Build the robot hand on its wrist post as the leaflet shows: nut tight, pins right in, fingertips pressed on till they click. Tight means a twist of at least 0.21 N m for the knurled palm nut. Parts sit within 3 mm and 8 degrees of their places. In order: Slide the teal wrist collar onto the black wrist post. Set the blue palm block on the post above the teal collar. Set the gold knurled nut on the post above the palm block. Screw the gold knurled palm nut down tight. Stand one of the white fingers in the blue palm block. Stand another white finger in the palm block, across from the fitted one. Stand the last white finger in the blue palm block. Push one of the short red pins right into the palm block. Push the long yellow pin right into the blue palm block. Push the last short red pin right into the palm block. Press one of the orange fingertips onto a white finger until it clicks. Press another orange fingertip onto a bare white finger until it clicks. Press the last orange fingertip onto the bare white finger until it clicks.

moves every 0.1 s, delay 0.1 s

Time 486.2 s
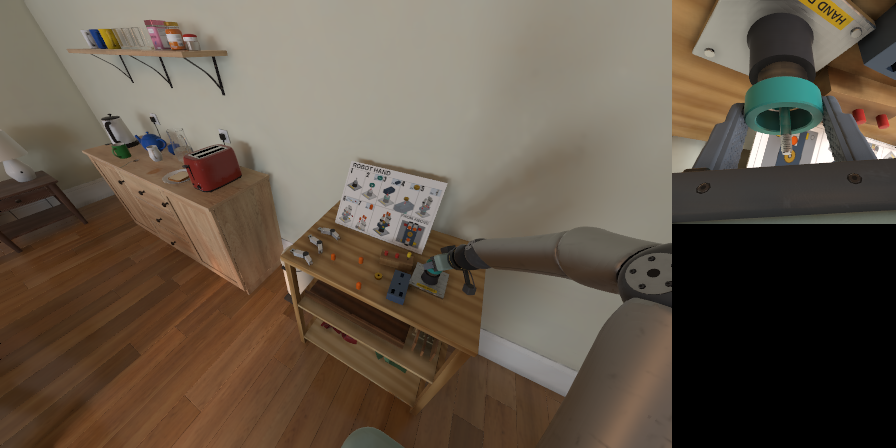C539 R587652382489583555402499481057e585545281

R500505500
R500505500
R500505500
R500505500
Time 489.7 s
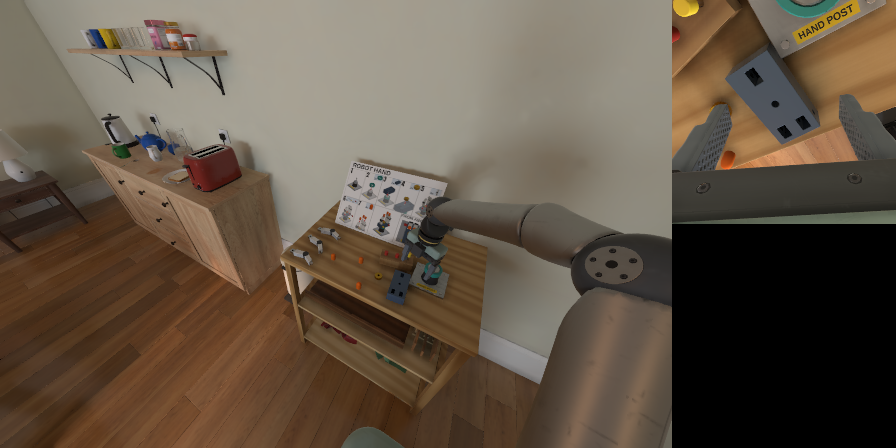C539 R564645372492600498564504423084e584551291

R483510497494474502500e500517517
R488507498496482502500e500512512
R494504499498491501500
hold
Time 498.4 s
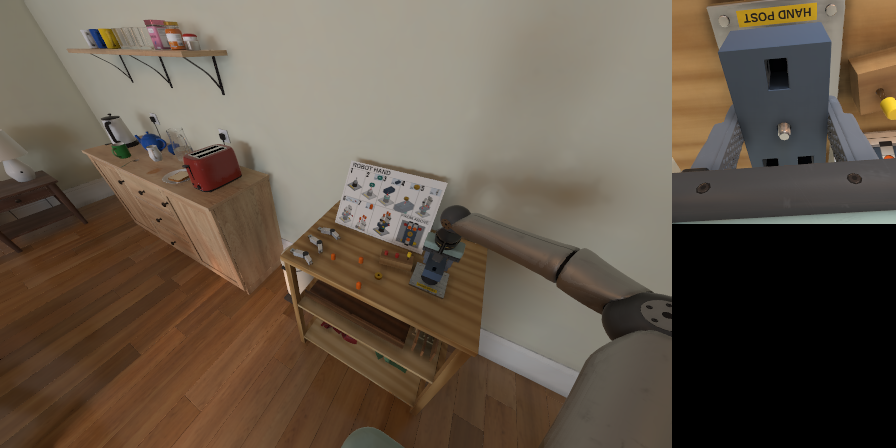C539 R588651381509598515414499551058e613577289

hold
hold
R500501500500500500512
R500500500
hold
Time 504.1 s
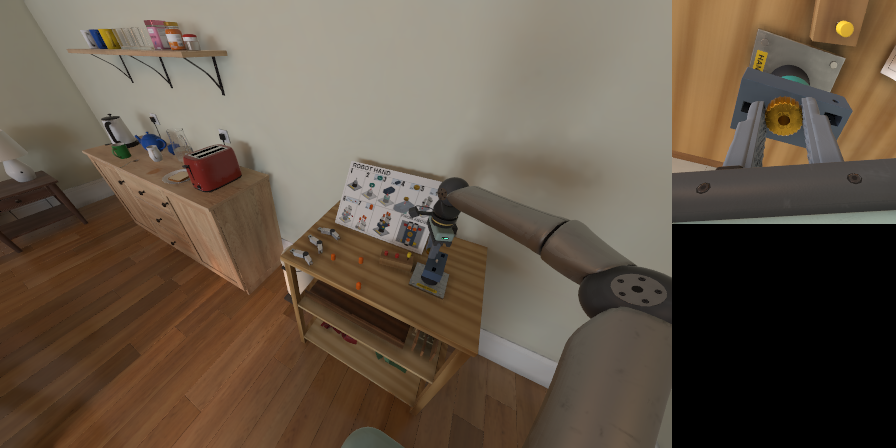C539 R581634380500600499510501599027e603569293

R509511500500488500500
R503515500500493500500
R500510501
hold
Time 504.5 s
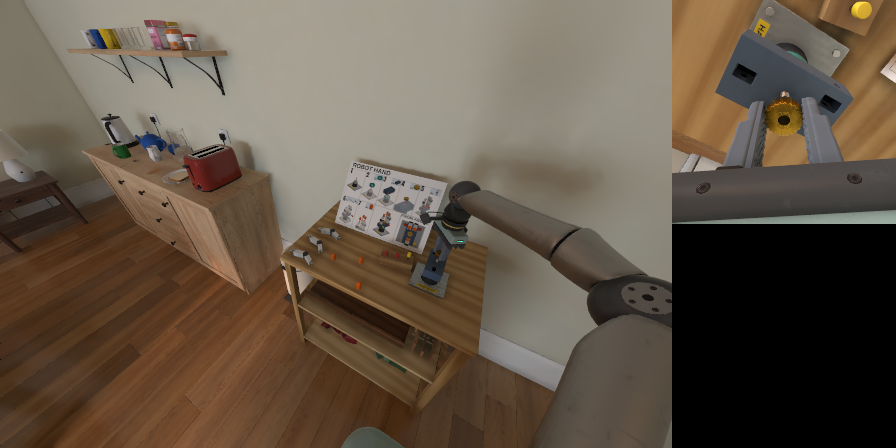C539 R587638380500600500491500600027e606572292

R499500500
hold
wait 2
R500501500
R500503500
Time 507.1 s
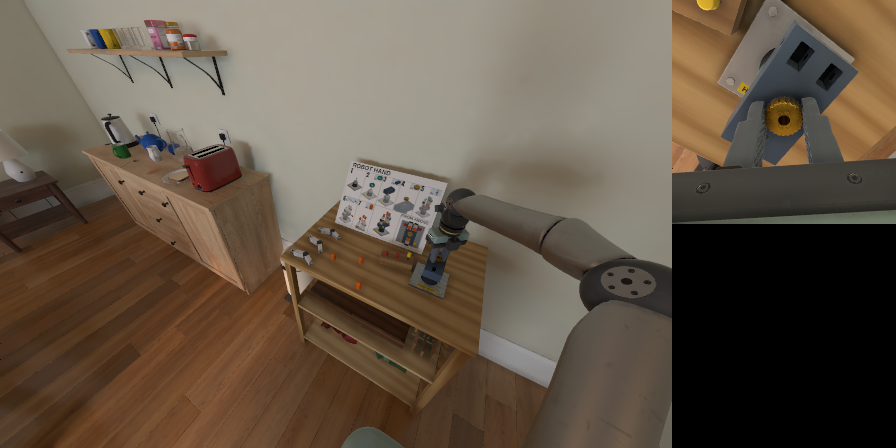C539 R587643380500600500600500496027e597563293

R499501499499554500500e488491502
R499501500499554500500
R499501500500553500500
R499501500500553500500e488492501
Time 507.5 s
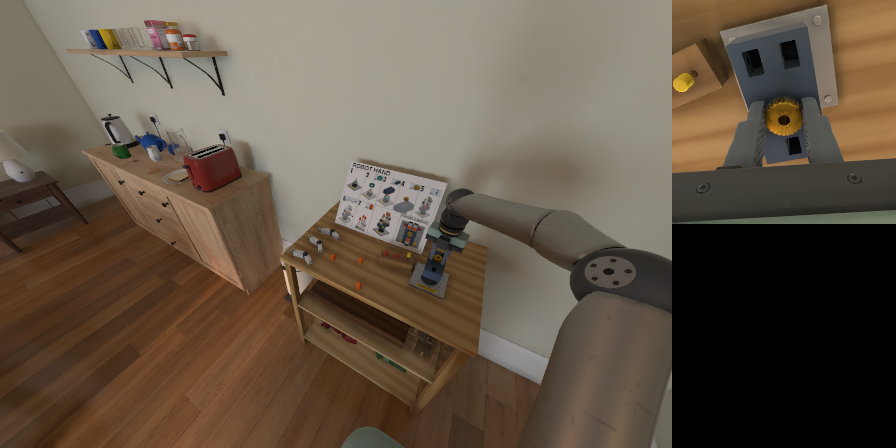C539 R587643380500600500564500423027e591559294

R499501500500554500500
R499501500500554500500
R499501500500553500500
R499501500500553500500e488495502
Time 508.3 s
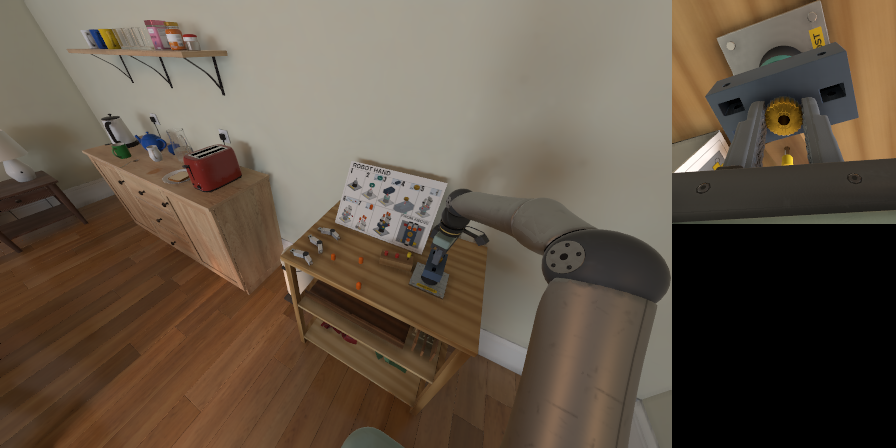C539 R587643380500600500423500436027e580553295

R499501500500550500500
R499501500500531500500
hold
hold
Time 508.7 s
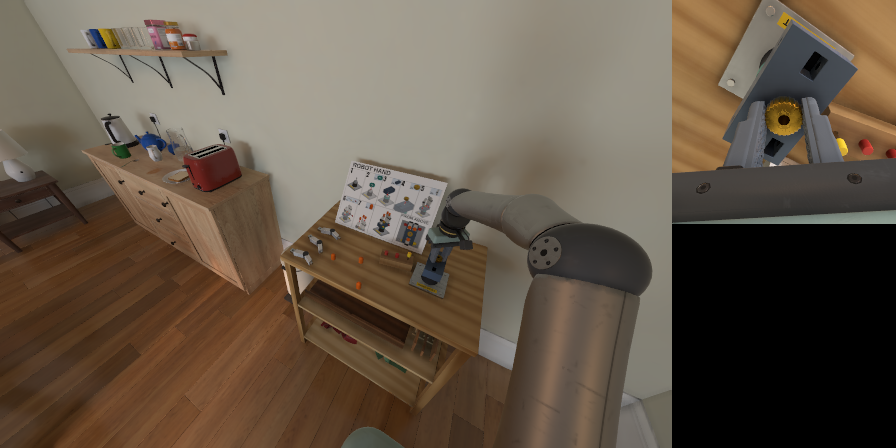C539 R587643380500600500401500489027e575552296

hold
R499501500500494500511
R499501500500485500500
R500500500500468500500
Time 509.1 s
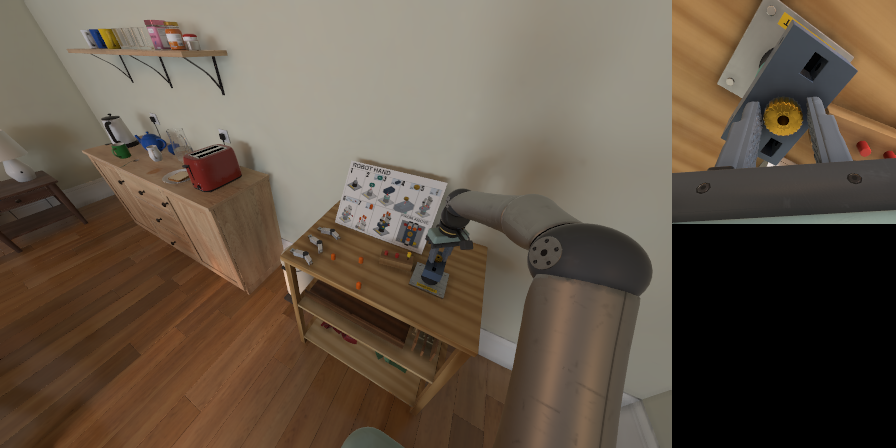C539 R586643380500600500402500479038e576552296

R501499500500453500500
R501499500500448500500
R501499500500447500500
R501499500500446500500
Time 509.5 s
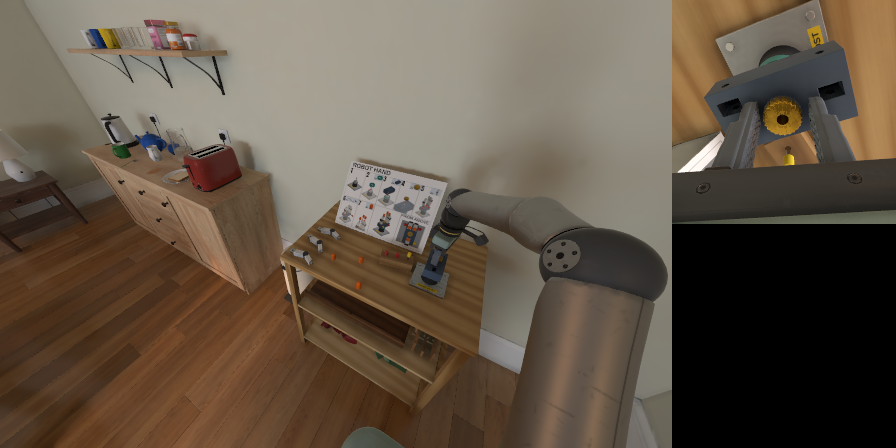C539 R587643380500600500445500417038e580553295

R500500500500446500500e516506498
R500500500500447500500
R500500500500447500500
R500500500500446500500e515508498
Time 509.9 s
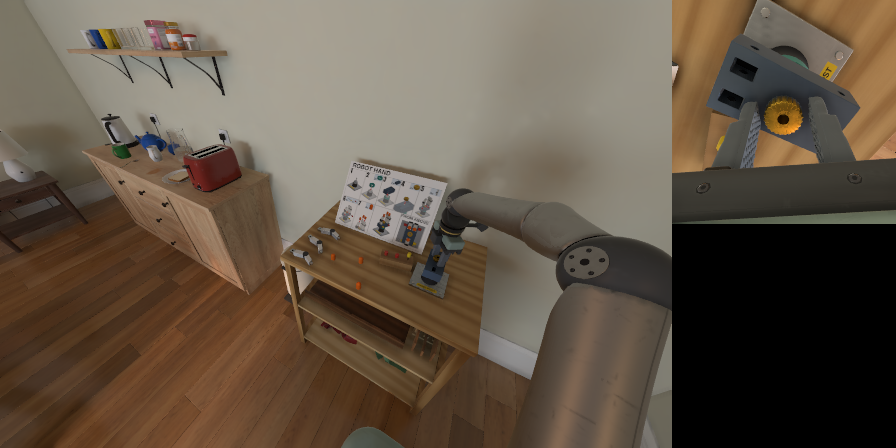C539 R587643380500600500525500403038e587556294

R500500500500447500500
R500501500500447500500
R499500500500446500500e514510499
R500500500500447500500
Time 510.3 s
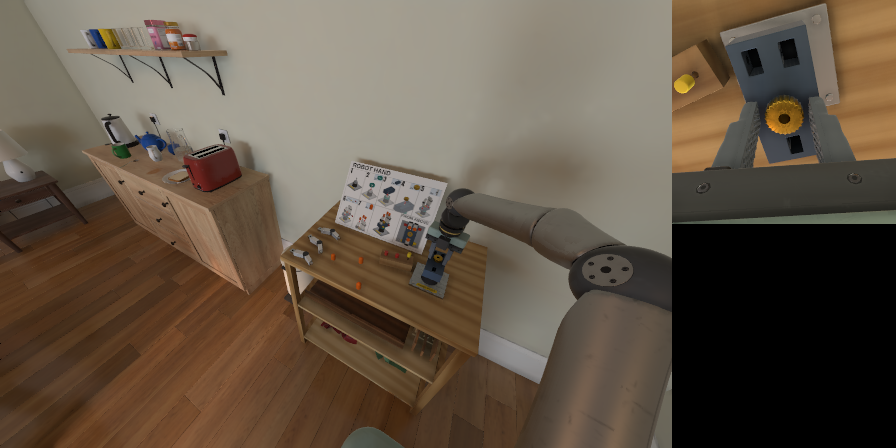C539 R587643380500600500588500453038e593560293

R501500500500447500500
R500500500500446500500e513511499
R500500500500446500500
R500501500500447500500
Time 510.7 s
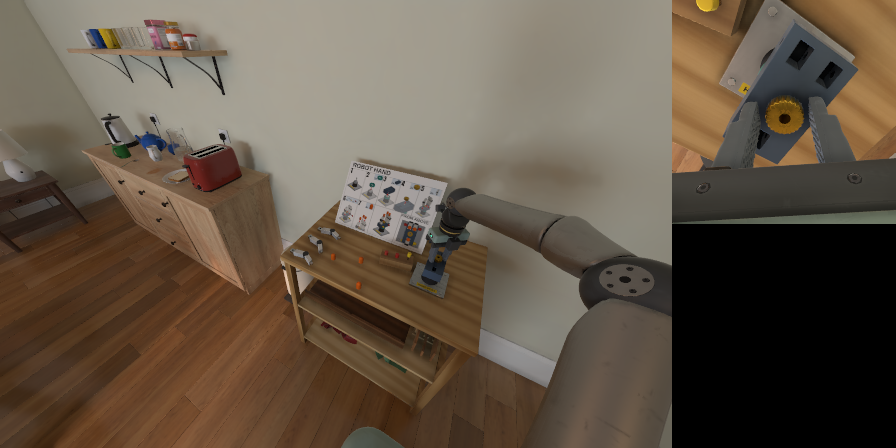C539 R587643380500600500597500524038e597563293

R499500500500447500500e513512500
R501501500500447500500
R501501500500446500500
R499500500501446499500e510512499
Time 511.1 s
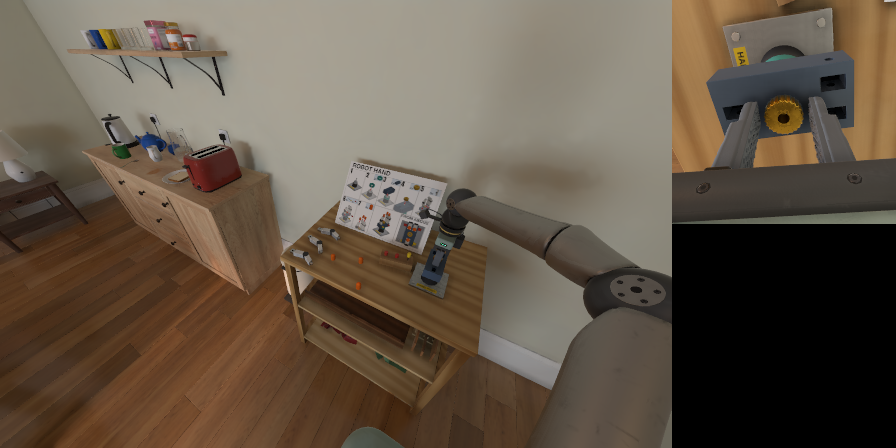C539 R587643380500600500538501592038e604570293

R500500500501447500500
R500500500500447500500
R500500500500447500500e508512501
R500500500500447500500
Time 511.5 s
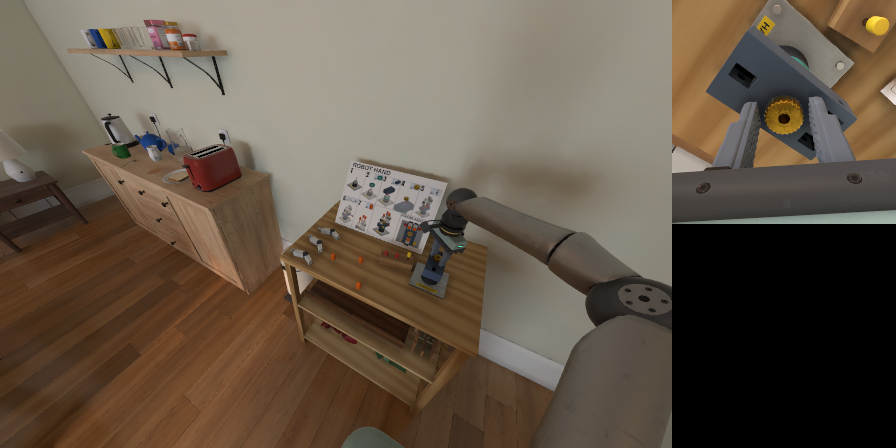C539 R587643380500600500467500594038e607573292

R500500500500450500500
R499500500500469500500e505508501
hold
R500501500500499500500
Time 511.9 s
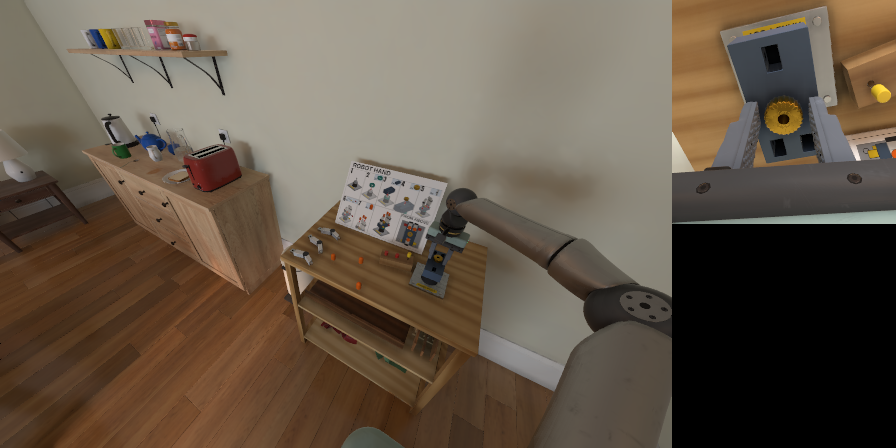C539 R587643380500600500421500561038e610578293

hold
R500500500500501500462
R501500500500506500500
R500500500500514500500
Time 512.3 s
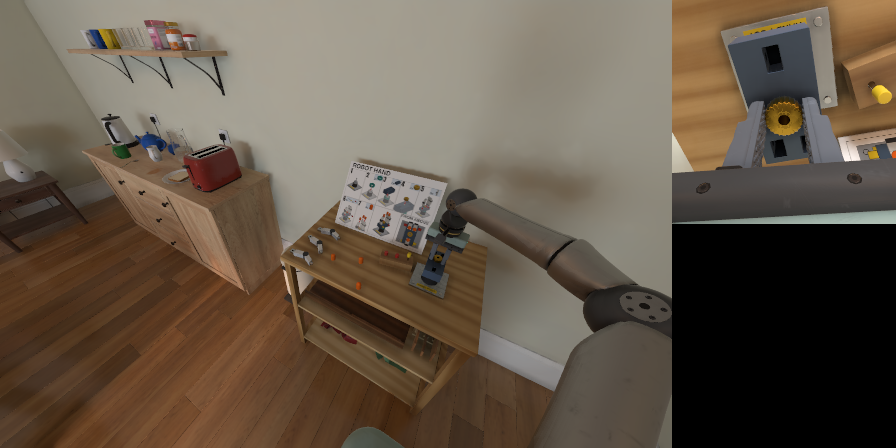C539 R587643380500600500422500562027e610578293

R500500500500531500500
R500500500500546500500e494491499
R500500500500552500500
R500500500500553500500
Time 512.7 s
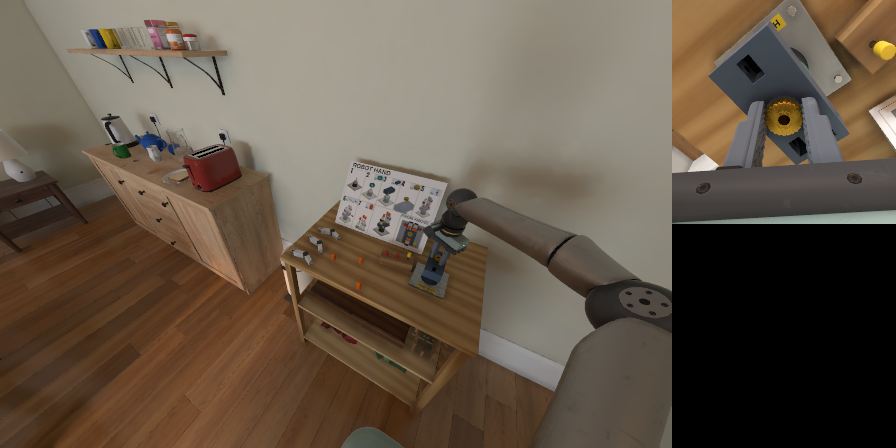C539 R587643380500600500475500597027e607574292

R500500500500554500500e492488500
R500500500500554500500
R500500500500553500500
R500500500499553500500e490490501
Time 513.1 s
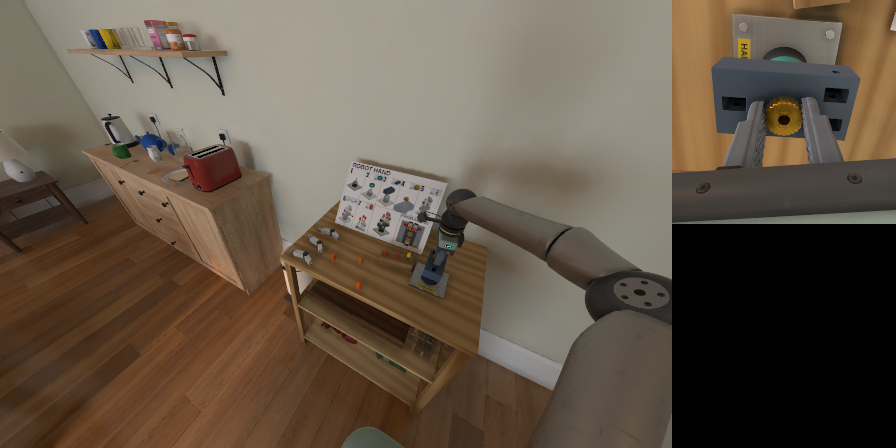C539 R587643380500600501546500589027e604570292

R500500499499554500500
R500500499500554500500
R500500499500553500500e489490501
R500500499499553500500
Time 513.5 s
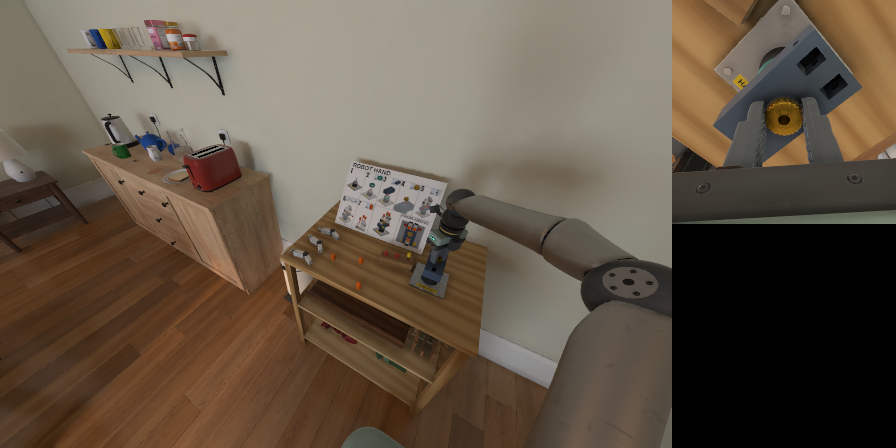C539 R587643380500600501599500516027e598563293

R500500499499554500500
R500500499500554500500e488491501
R500500499500553500500
R500500499500553500500
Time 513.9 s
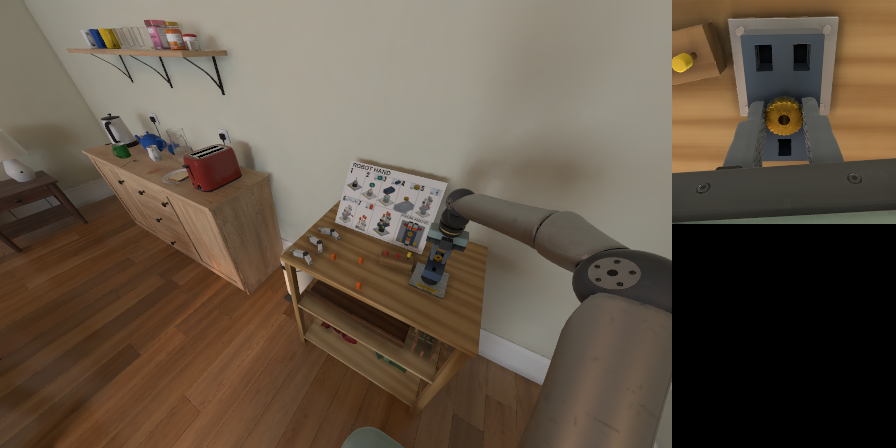C539 R587643380500600500578500438027e592559293

R499500499500554500500
R499500499500554501500e488493502
R499500499500553501500
R499500500500553500500
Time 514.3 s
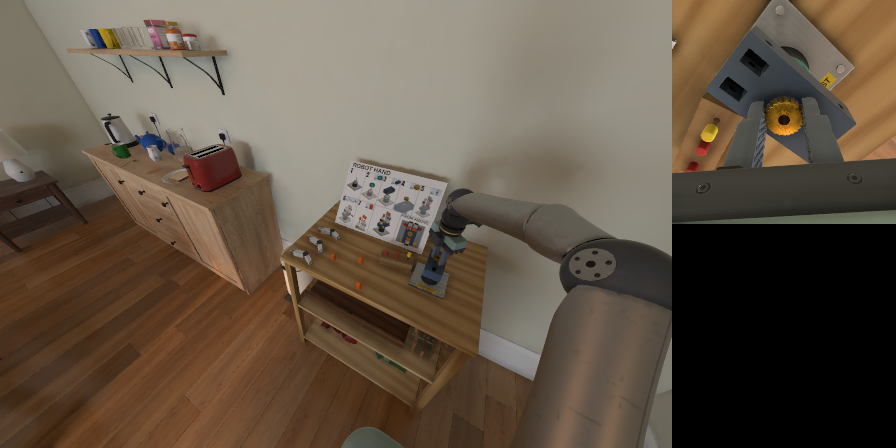C539 R587643380500600500507500400027e586555294

R499500500500553500500e487494503
R499500500500553500500
R499500500500554500500
R499500500500554500500
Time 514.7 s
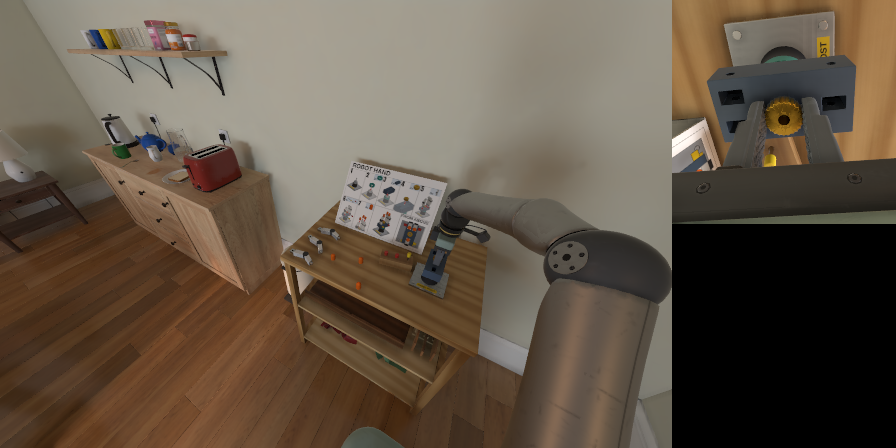C539 R587643380500600500431500428027e579553296

R499500500500553500500e489497503
R500500500500549500500
R500500500500531500500
hold
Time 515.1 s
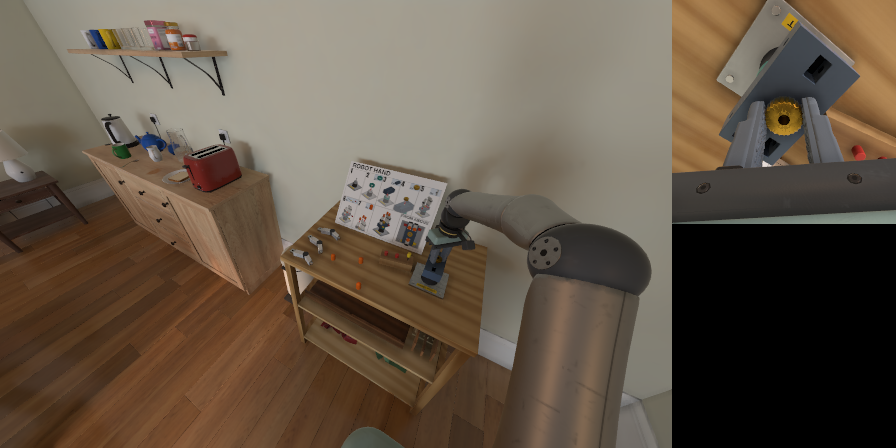C539 R587643380500600500401500485027e575552296

hold
hold
R500500500500494500511
R500500500500486500500
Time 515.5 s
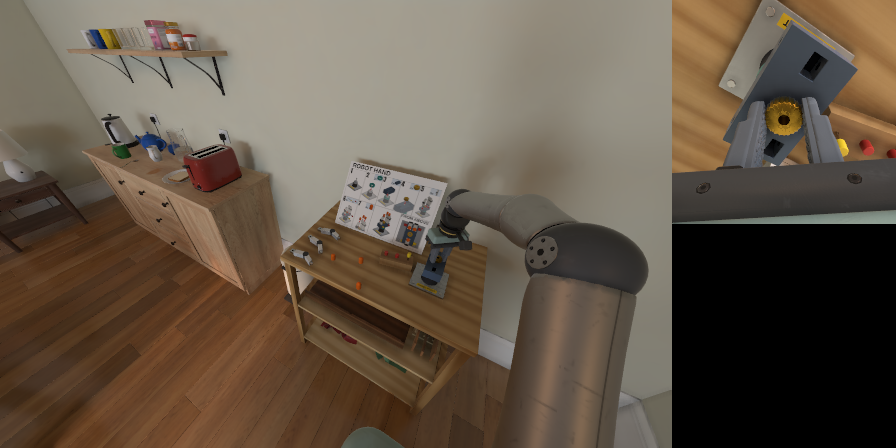C539 R587643380500600500401500487027e574552297

R500500500500469500500
R500500500500454500500
R500500500500448500500e516505497
R499500500500446500500
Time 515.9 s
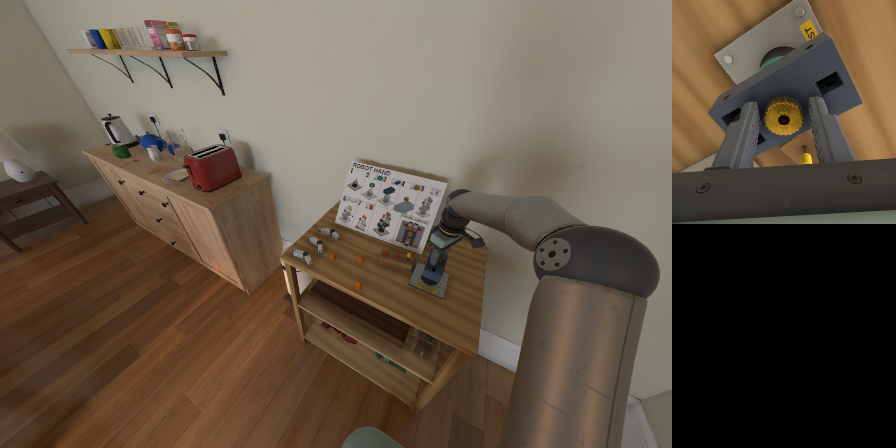C539 R587643380500600500429500430038e579553295

R501500500500446500500
R500500500500447500500
R500500500500447500500e516508498
R500500500499447500500
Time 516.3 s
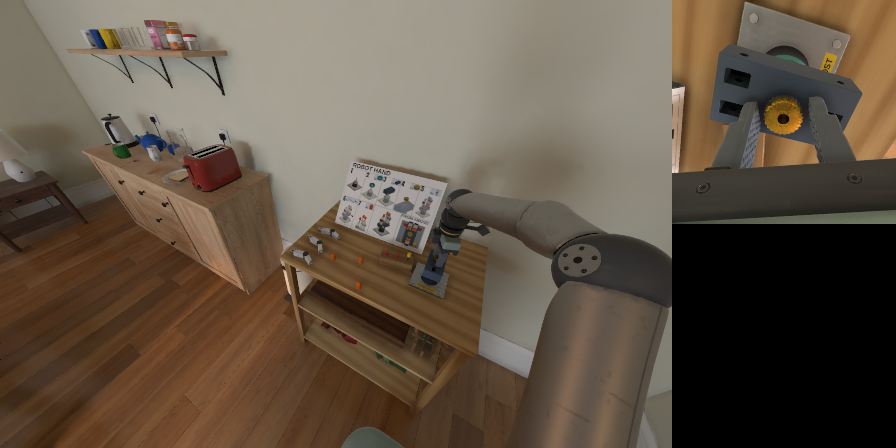C539 R587643380500600500504500400038e586555294

R501500500500447500500
R500500500500446500500
R500501500500446500500e515510499
R500501501500447500500
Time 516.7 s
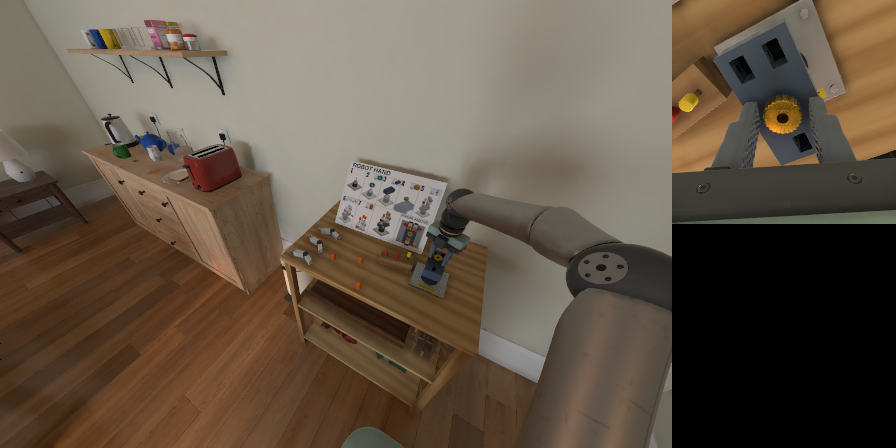C539 R587643380500600500577500436038e592559293

R500500500500447500500
R499499500500447500500e514510499
R500500499500447500500
R500501500500446500500
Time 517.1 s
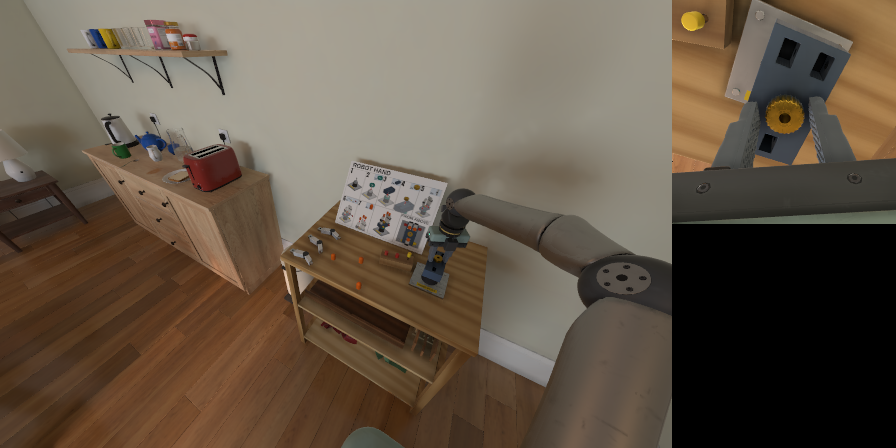C539 R587643380500600501599500513038e598563292

R500501500500446500500e512512500
R501500500500447500500
R501500500500447499500e511513500
R499500501500447499500
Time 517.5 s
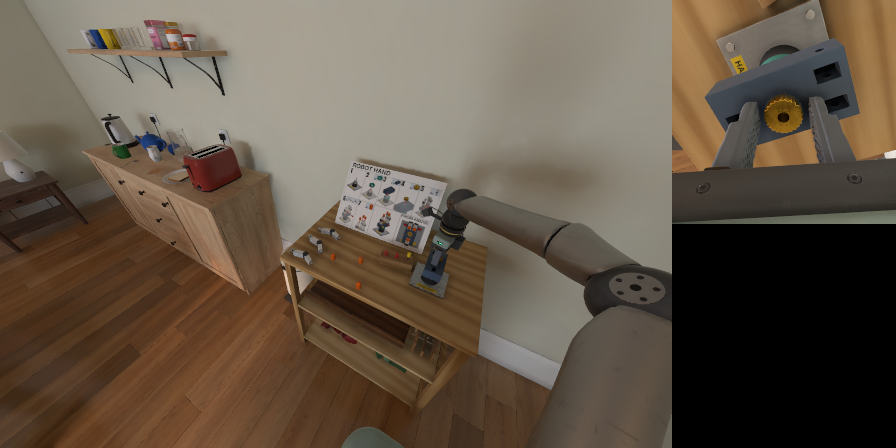C539 R587643380500600500556500583038e603568292

R500500500500447500500
R499500500500446500500e510512500
R500501500500446500500
R501501500500447500500
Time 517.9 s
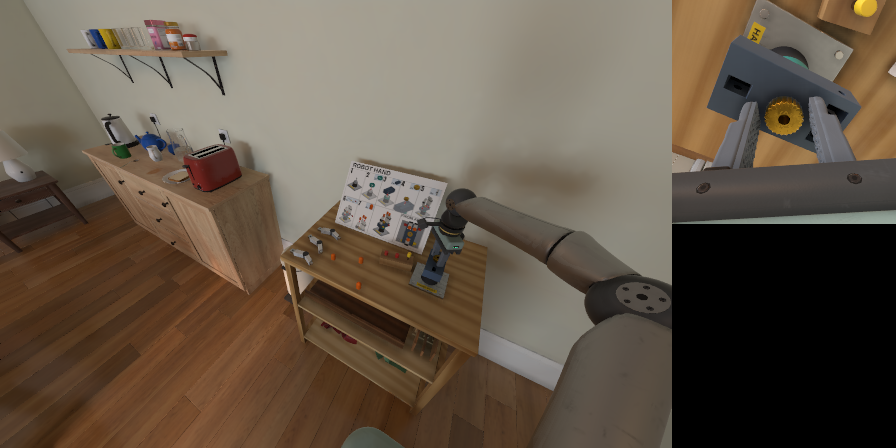C539 R587643380500600500487500599038e606573293

R500500500500447500500e508513500
R499500500500450500500
R500500500500469500500
hold
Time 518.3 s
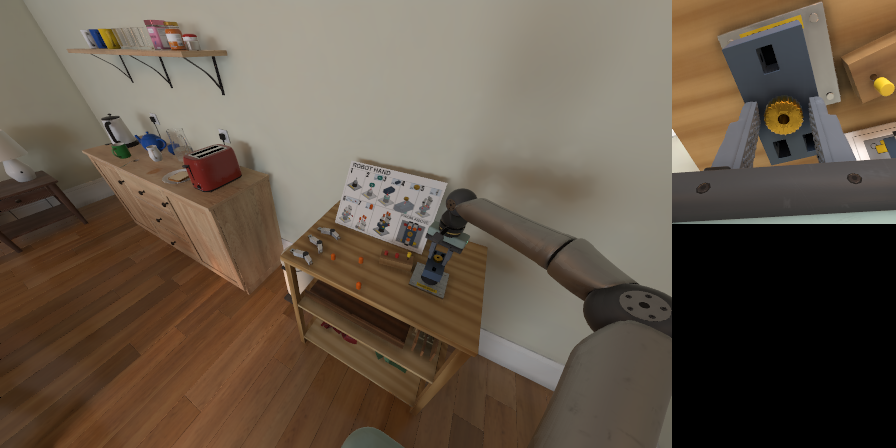C539 R587643380500600500421500561038e610578293

hold
hold
R500500500500506500462
R500500500500515500500
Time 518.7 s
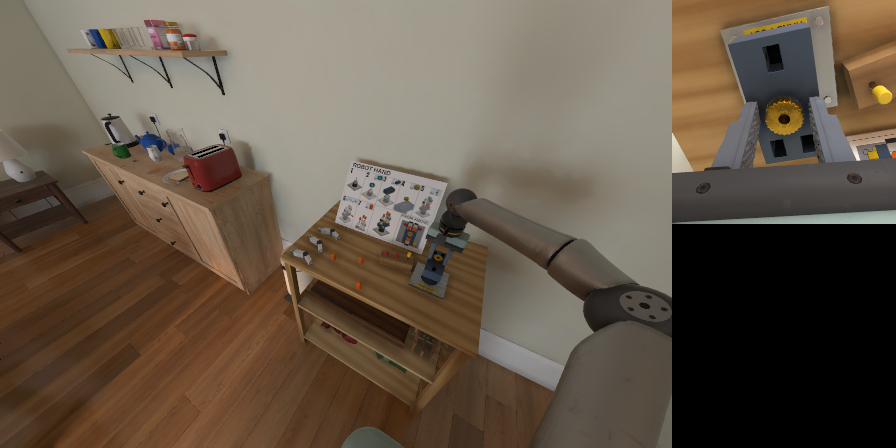C539 R587643380500600500421500562033e610578293

R500500500500531500500e498495499
R500500500500546500500
R500500500500552500500
R500500500500553500500e493490499
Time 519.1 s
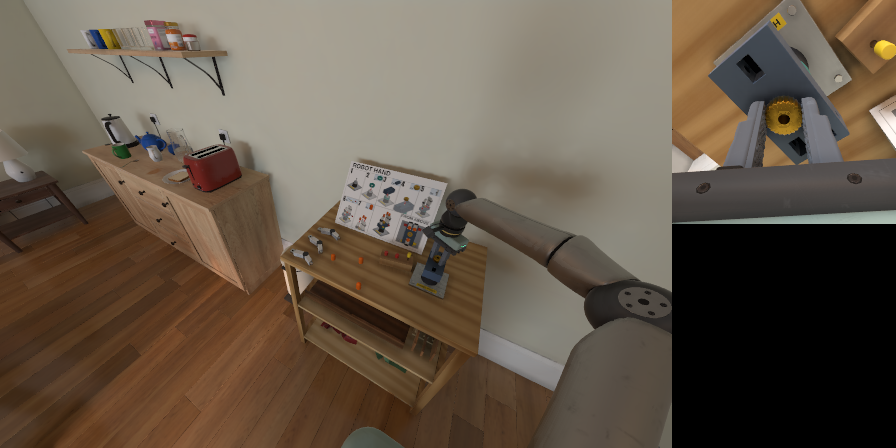C539 R587643380500600500475500597027e607574293

R500500500500554500500
R500500500500554500500
R500500500500553500500
R500500500500553500500e491490500
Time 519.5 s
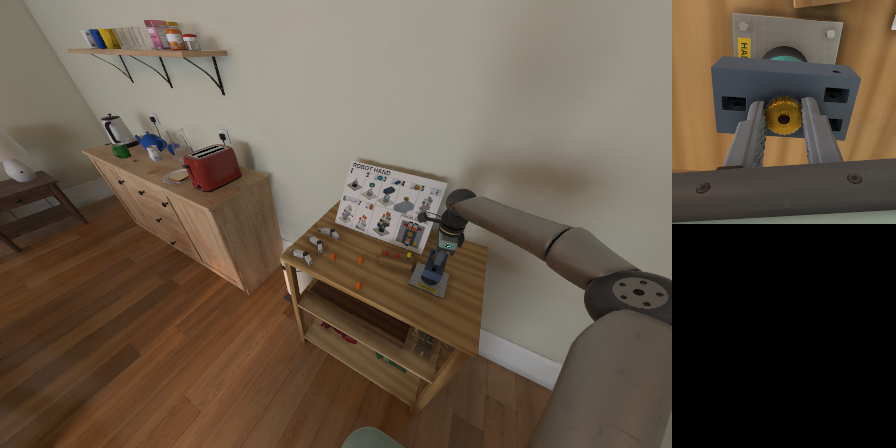C539 R587643380500600500546500589027e604570293

R500500500500553500500
R500500500500554500500
R500500500500554500500e489489501
R500500500500553500500
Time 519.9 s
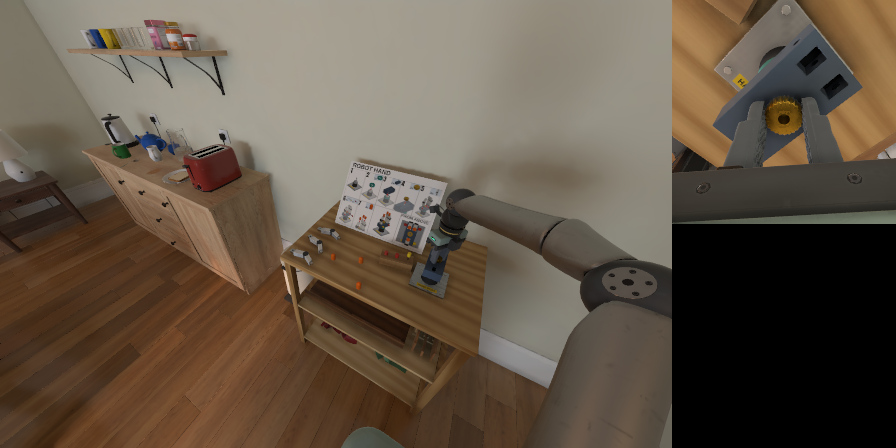C539 R587643380500600500597500526027e599565293

R500500500500553500500
R500500500500554500500e488491501
R500500500500554500500
R500500500500553500500
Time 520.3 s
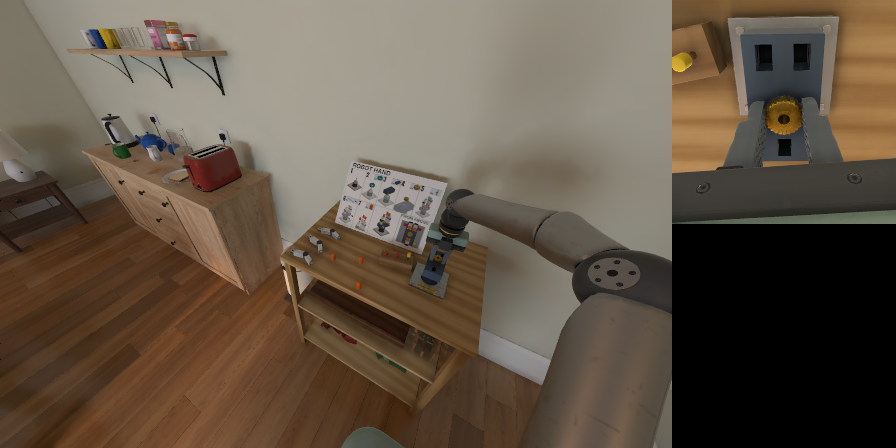C539 R587643380500600500584500446027e594560293

R500500500500553500500
R500500500500554500500e488494502
R500500500500553500500
R500500500500553500500
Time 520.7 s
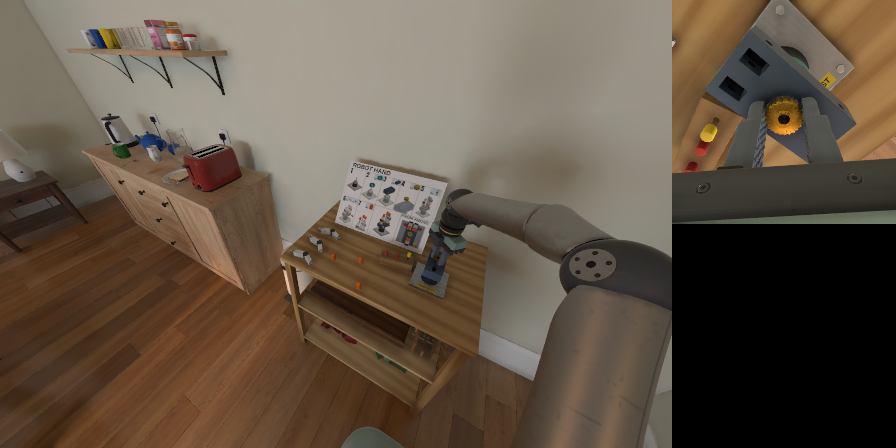C539 R587643380500600500507500400027e586556294

R500500500500554500500
R500500500500554500500e488495502
R500500500500553500500
R500500500500553500500
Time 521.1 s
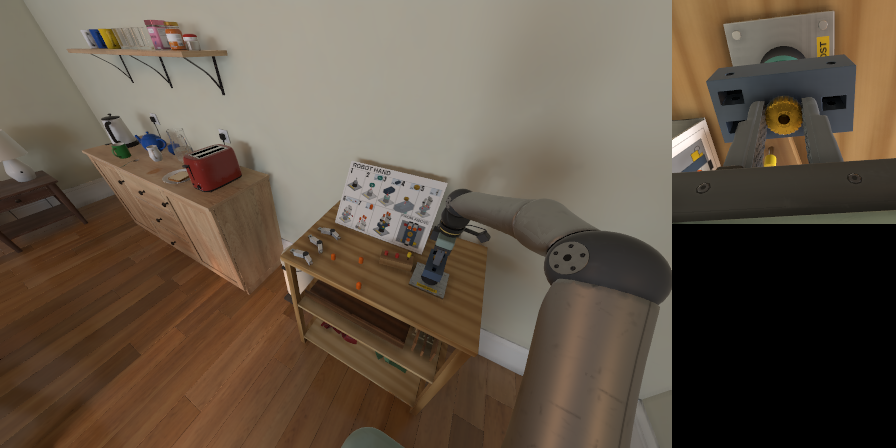C539 R587643380500600500438500421027e581554295

R500500500500554500500
R500500500500550500500e489497503
R500500500500530500500
R500500500500510500500
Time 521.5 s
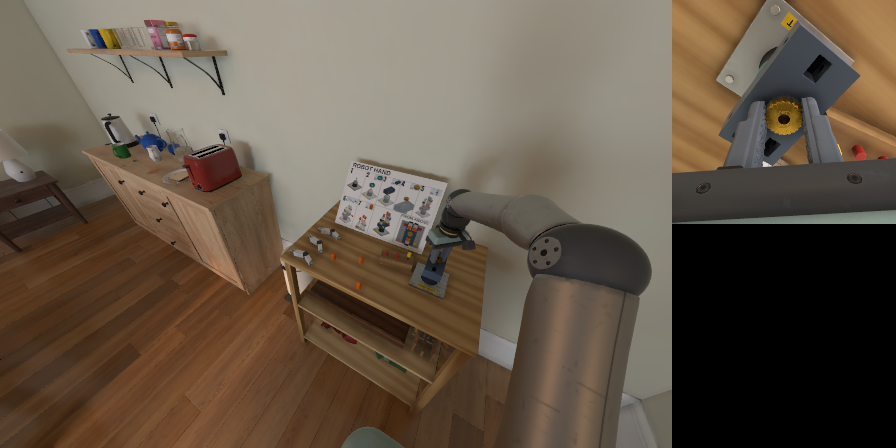C539 R587644380500600500401500487027e575552297

hold
hold
R500500500500494500511
R500500500500485500500
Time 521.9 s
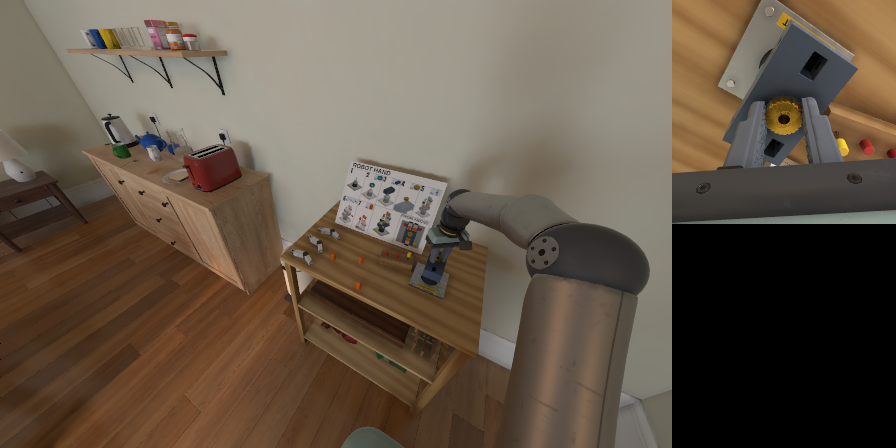C539 R587644380500600500401500485035e575552296

R500500500500469500500
R500500500500454500500
R500500500500447500500e515505497
R500500500500446500500
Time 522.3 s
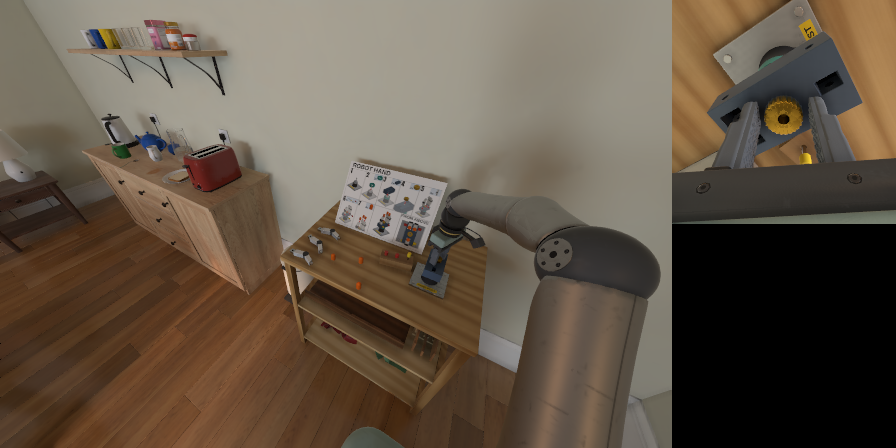C539 R587643380500600500422500437038e578553296

R501501500500447500500
R500500500500447500500e515506498
R500500500500446500500
R500501500500446500500
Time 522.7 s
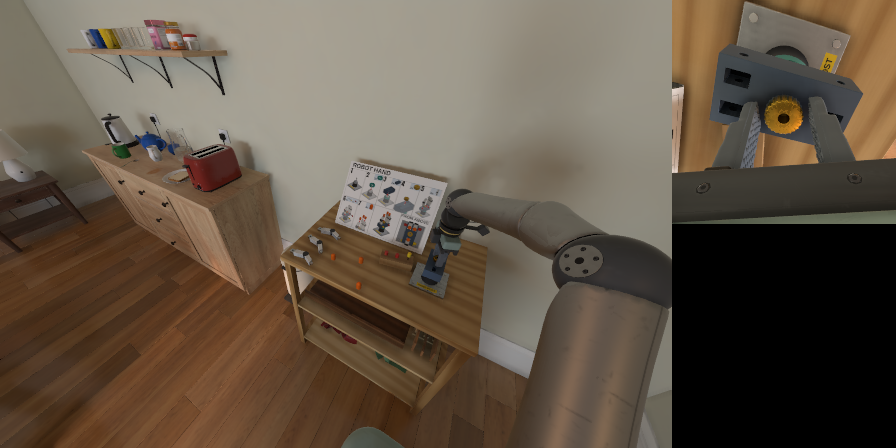C539 R587644380500600500505500400038e586556294

R499500500500447500500e515508498
R500500500500447500500
R501500500500447500500
R499500500500447500500e514510499
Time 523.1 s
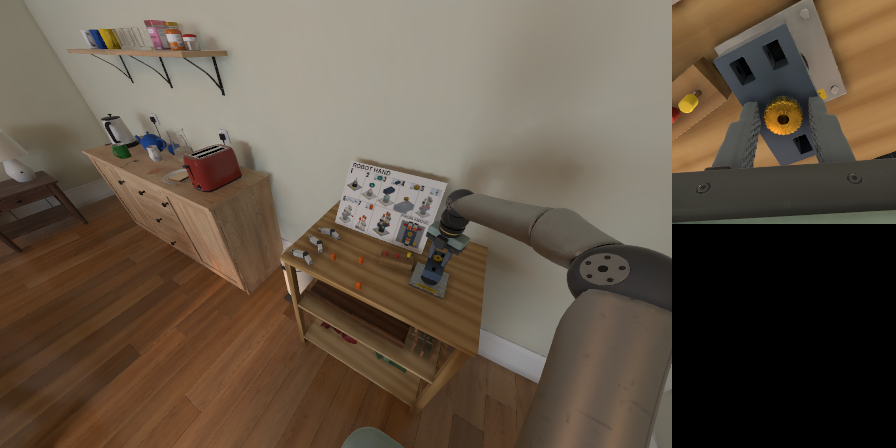C539 R587643380500600500577500436038e592559293

R500500500500446500500
R501500500500446500500
R500500500500447500500e513511499
R500501500500447500500
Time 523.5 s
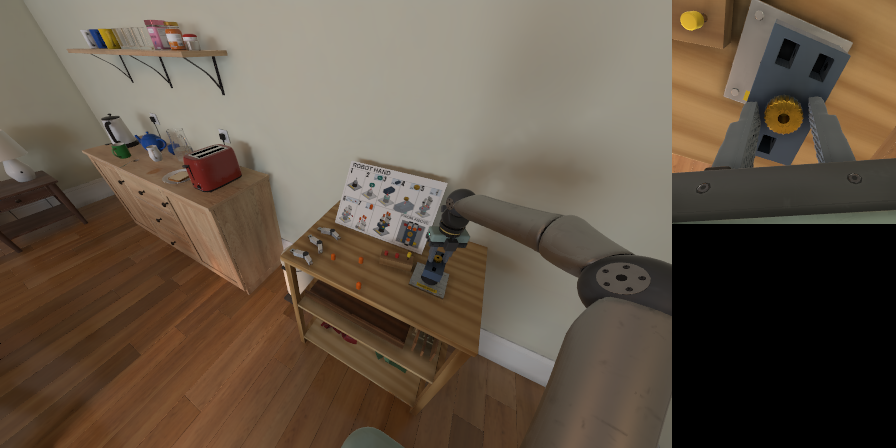C539 R587643380500600500599500514038e598564293

R500501500500447500500
R499500500500446500500e512512500
R500500500500446500500
R500501500500447500500
